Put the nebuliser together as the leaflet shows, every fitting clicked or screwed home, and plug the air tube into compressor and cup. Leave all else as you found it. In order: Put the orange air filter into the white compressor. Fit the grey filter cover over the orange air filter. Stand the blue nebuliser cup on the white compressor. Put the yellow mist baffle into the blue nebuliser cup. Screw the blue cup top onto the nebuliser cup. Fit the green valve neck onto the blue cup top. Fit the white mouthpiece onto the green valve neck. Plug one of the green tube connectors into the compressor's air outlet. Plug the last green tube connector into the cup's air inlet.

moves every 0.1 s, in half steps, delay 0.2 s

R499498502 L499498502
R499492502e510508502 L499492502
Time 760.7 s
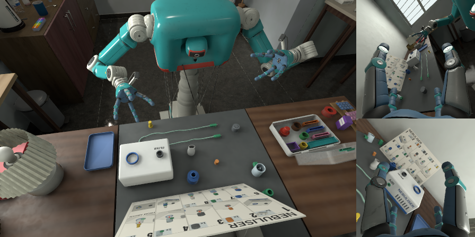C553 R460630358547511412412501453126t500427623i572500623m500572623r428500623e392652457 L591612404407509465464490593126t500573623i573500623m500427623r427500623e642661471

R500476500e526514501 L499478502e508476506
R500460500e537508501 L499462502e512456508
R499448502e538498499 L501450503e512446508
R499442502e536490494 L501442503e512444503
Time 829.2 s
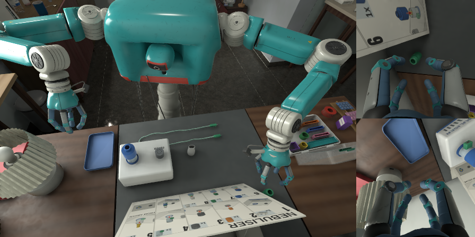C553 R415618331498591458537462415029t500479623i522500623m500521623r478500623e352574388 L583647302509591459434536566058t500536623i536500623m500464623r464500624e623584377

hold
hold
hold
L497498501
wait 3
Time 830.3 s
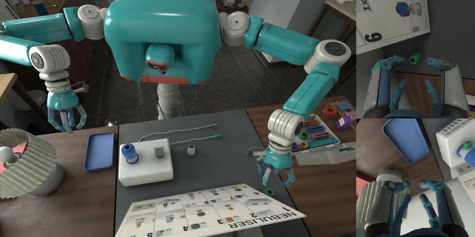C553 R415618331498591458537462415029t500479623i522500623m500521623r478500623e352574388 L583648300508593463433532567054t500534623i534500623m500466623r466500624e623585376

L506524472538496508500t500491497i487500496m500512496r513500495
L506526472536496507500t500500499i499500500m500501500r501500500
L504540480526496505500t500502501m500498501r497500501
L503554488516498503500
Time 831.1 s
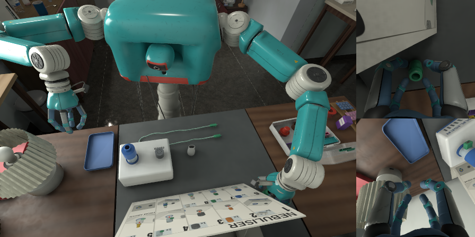C553 R415618331498591458537462415029t500479623i522500623m500521623r478500623e352574388 L585666292500600501429499570046t500530623i530500623m500470623r470500623e606596359

hold
L501496503
Lt500495500i496500500m500504500r503500500
Lt500488500i489500500m500511500r511500500
Lt500487500i489500500m500511500
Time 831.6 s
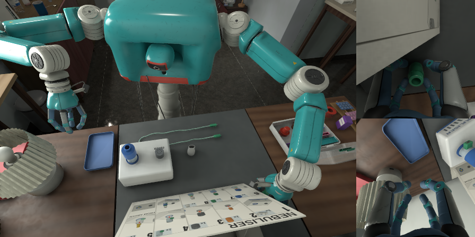C553 R415618331498591458537462415029t500479623i522500623m500521623r478500623e352574388 L585667292500600500429500570046t500530623i530500623m500470623r470500623e606597359

Li488500500m500512500r511500500
Lt500494500i495500500m500505500r505500500
Lt500498499i498500499m500502499r501500500
Lt500486493i482500490m500519490r517500491
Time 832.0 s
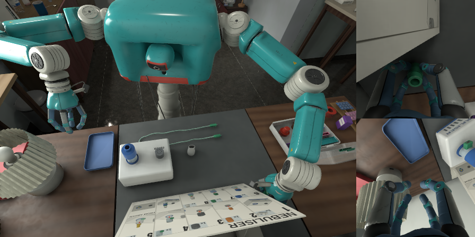C553 R415618331498591458537462415029t500479623i522500623m500521623r478500623e352574388 L585667292500600500429500570027t500519624i521500623m500479624r480500623e606597359

Lt500476485i468500478m500533478r531500479
L500494500t500473482i465500474m500537473r534500474
L499480502t500473482i465500474m500537472r535500474
L499464502t500472480i463500471m500539469r536500472
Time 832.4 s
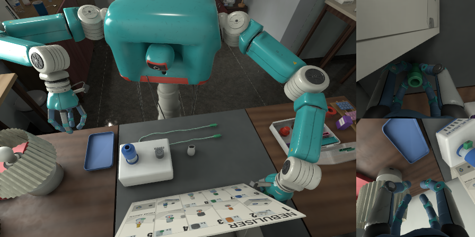C553 R415618331498591458537462415029t500479623i522500623m500521623r478500623e352574388 L585667292500600500429500570023t500517623i518500622m500480623r482500622e606597359

L502444501t500471479i462500469m500541467r537500470
L502428501i461500468m500541466r538500469
L497410501t500471479
L489406504
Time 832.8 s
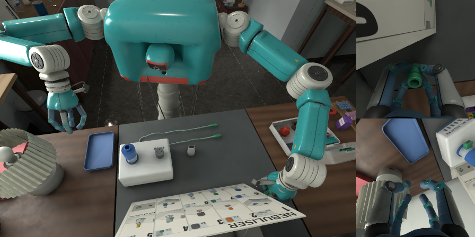C553 R415618331498591458537462415029t500479623i522500623m500521623r478500623e352574388 L585658292500600500429500570022t500516622i518500622m500480623r482500622e607592360

L458420512i461500467m500542464r538500468
L424444519
L404460523
L400468523
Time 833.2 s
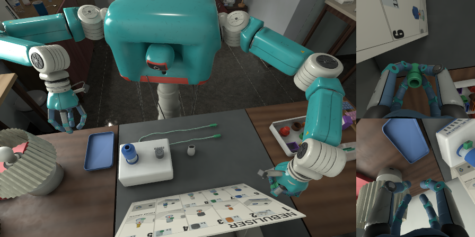C553 R415618331498591458537462415029t500479623i522500623m500521623r478500623e352574388 L578641294500600500429500570022t500516622i518500622m500480623r482500622e607585359

L397472524498500499500m500542465
L397472524r538499468
L396472526r538499468
L396472526i461499467r538499468
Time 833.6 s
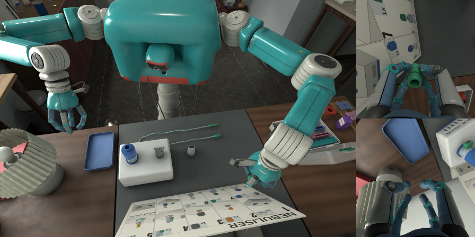C553 R415618331498591458537462415029t500479623i522500623m500521623r478500623e352574388 L557635298500600500429500570022t500516622i518500622m500480623r482500622e600583354

L399472525
L399472525
L396472526499500502500
L396472526
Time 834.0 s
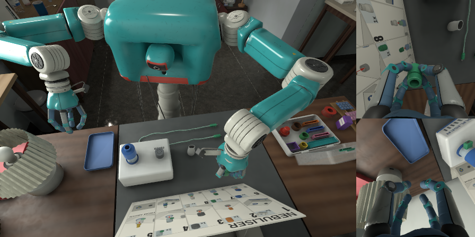C553 R415618331498591458537462415029t500479623i522500623m500521623r478500623e352574388 L535629303500600500429500570022t500516622i518500622m500480623r482500622e588582347

L399472525
L397472524
L397472524i461499468r538499469
L399472525i461499468m500542464r538499469
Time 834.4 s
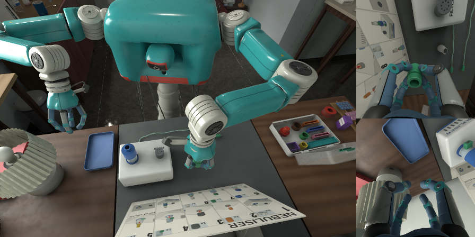C553 R415618331498591458537462415029t500479623i522500623m500521623r478500623e352574388 L515625307500600500429500570022t500516622i518500622m500480623r482500622e577580343

L399472525i461499468r538499469
L398472527i461499468r538499469
L396472526498500499500i461499468r538499469
L399472525i461499468r538499469
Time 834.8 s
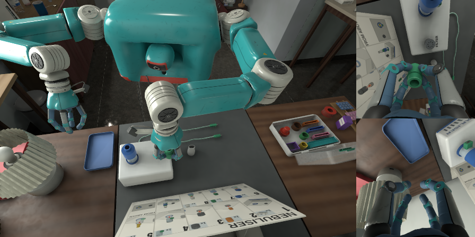C553 R415618331498591458537462415029t500479623i522500623m500521623r478500623e352574388 L491619312500600501429499570022t500516622i518500622m500480623r482500622e553575340

L406474524i461498468r538498469
L416476522i461498468r538498469
L435482517i461498468r538498469
L455486513i461498468r538498469
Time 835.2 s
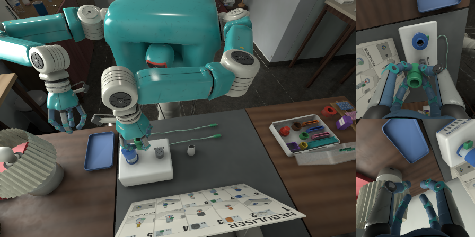C553 R415618331498591458537462415029t500479623i522500623m500521623r478500623e352574388 L469613316500600501429500570022t500516622i518500622m500480623r482500622e532571345

L478490505i461498468r538498469
Li461498468r538498469
L501498503i461498468r538498469
L501498503i461498468r538498469
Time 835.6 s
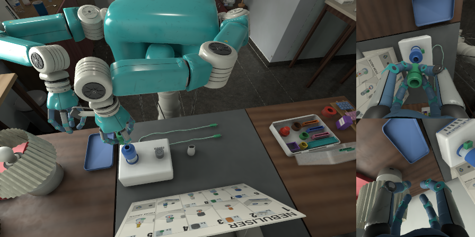C553 R415618331498591458537462415029t500479623i522500623m500521623r478500623e352574388 L461611318500600500429500570022t500516622i518500622m500480623r482500622e526569347

Li461498468r538498469
Li461498468r538498469
L501504503i461498468r538498469
L501516503i461498468r538498469
L501530503i461498468r538498469
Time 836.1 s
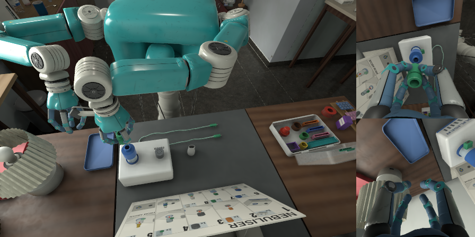C553 R415618331498591458537462415029t500479623i522500623m500521623r478500623e352574388 L461611318500600500429500570022t500516622i518500622m500480623r482500622e526570347

L500544504i461498468r538498469
L498544505497500501500i461498468r538498469
L498536504i461498468r538498469
L499526502i461498468r538498469
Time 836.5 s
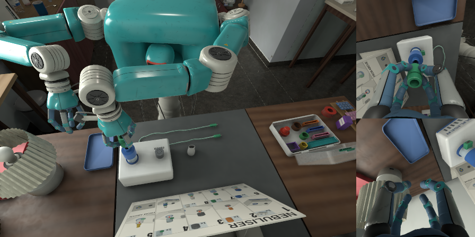C553 R415618331498591458537462415029t500479623i522500623m500521623r478500623e352574388 L461619318500600500429500570022t500516622i518500622m500480623r482500622e527574346

L501522503i461497468r538497469
L501520503i461497468r538497469
L499518502t500472479i461497468m500542463r538497469
L499514502i461497468r538497469
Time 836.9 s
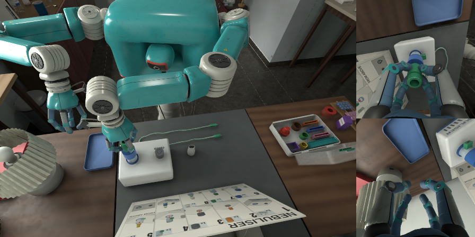C553 R415618331498591458537462415029t500479623i522500623m500521623r478500623e352574388 L461626319500600499429500570022t500516622i518500622m500480623r482500622e528577346

Li461497468m500542464r538497469
Li461497467m500542463r538497468
Lt500472480i461497467r538497468
Li461497466r538497468
L501514503i461497466m500543462r538497468
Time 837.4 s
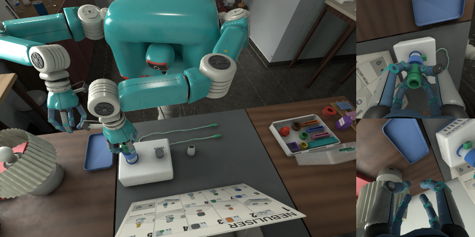C553 R415618331498591458537462415029t500479623i522500623m500521623r478500623e352574388 L461627319500600499429501570022t500515622i518500622m500479623r482500621e528578346

L501518503i461497466r538497468
L502524501i461497467r538497468
L499528502t500471478i461500466m500542464
L499530502
hold
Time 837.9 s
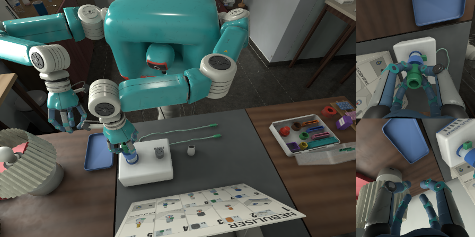C553 R415618332498591458537461415029t500479623i522500623m500521623r478500623e352574388 L461627319499600498429501570022t500515622i518500622m500479623r483500621e528578346

hold
L500520500
L500510500
L500500500
L502492501
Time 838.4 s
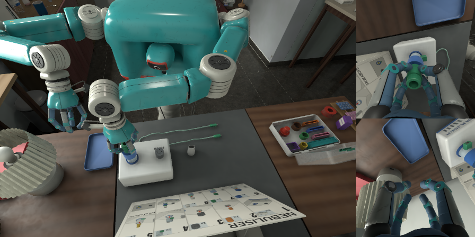C553 R415618331498591458537462415029t500479623i522500623m500521623r478500623e352574388 L461627319500600498429501570022t500515621i518500621m500479622r483500621e527578346

L501492503
L499492502
hold
hold
R499498502500466515500 L500494500t500477485i468500477m500535476r532500478
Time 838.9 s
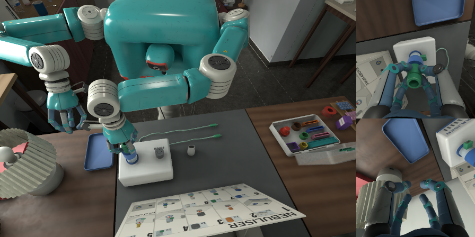C553 R415618331498591458537462415029t500479623i522500623m500521623r478500623e352574388 L461627319500600499429500570022t500515622i518500622m500479623r482500621e528578346

R499498502501430531500 L500496500t500492496i487500494m500514494r513500494
R499498502502416540500 L500494500t500501500i501500500m500499500r499500500
R501496503502414540500 L500488500t500502500i502500500m500498500r499500500
R501496503502414540500 L499478502t500502500i502500500m500497500r498500500
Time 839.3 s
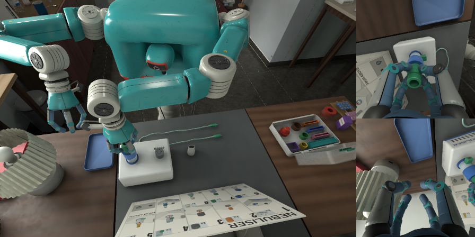C553 R415618331498591458567470432029t500479623i522500623m500521623r478500623e352574388 L461627318500600499429500570024t500516622i518500622m500479623r481500622e527578346

R499498502502414540500 L501464503t500503499i503500499m500497499r498500499
R501498503502414540500 L508444506t500514500i512500500m500489500r488500500
R502498501502414540500 L520428509t500516500i514500500m500488500r485500500
R501498503502414540500 L548432519495498502500t500513501i512500501m500491500r488500501
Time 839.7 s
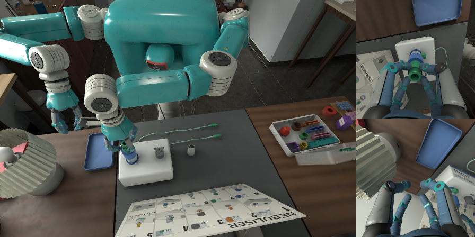C553 R415618331498591458600499495029t500479623i522500623m500521623r478500623e352572388 L461619319500600499429500570035t500522622i523500622m500474623r477500622e528574346

R499498502502414540500 L577452530491498505500e600490472
R501496503502414540500e501488503 L592496534490498507500
R502496501502414540500 L592538534491498505500
R499496502502414540500 L584560533493498506500
